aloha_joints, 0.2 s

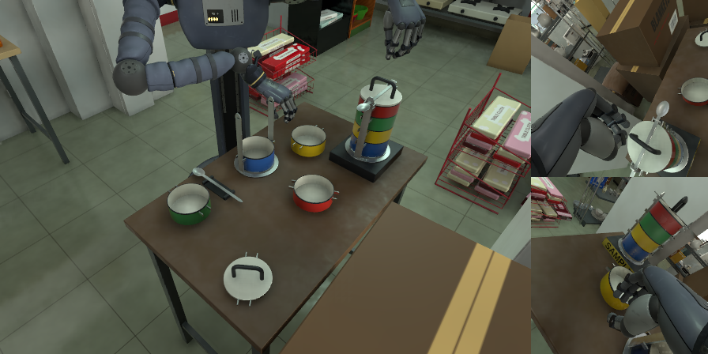R joints 65 9 -99 117 27 -59 53, 313 167 86, 6 13 -99, 38 91 15, 26, tips 15 26 124, 21 67 125, 4 67 125, -13 68 121, -27 70 109. L joints 130 87 -106 118 80 -82 40, 459 411 352, -1 0 -100, -99 -15 1, 0, tips 13 -37 120, 23 -52 126, 3 -50 125, -12 -51 122, -27 -53 109. Torso joints 694. Camera 1277 12 734, -72 8 -69, 10 99 0
[2.273, 1.511, -1.845, 2.060, 1.396, -1.436, 0.693, 0.00, 0.013, -0.037, 0.120, 0.023, -0.052, 0.126, 0.003, -0.050, 0.125, -0.012, -0.051, 0.122, -0.027, -0.053, 0.109, 1.130, 0.160, -1.732, 2.051, 0.474, -1.027, 0.918, 0.27, 0.015, 0.026, 0.124, 0.021, 0.067, 0.125, 0.004, 0.067, 0.125, -0.013, 0.068, 0.121, -0.027, 0.070, 0.109, 0.694]

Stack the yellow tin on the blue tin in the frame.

[2.275, 1.509, -1.843, 2.059, 1.399, -1.439, 0.693, 0.00, 0.016, -0.056, 0.113, 0.021, -0.040, 0.121, 0.004, -0.045, 0.122, -0.012, -0.051, 0.122, -0.027, -0.053, 0.109, 1.137, 0.085, -1.725, 1.908, 0.516, -0.951, 0.871, 0.27, 0.015, 0.027, 0.124, 0.021, 0.067, 0.125, 0.004, 0.067, 0.125, -0.012, 0.068, 0.122, -0.027, 0.070, 0.109, 0.693]
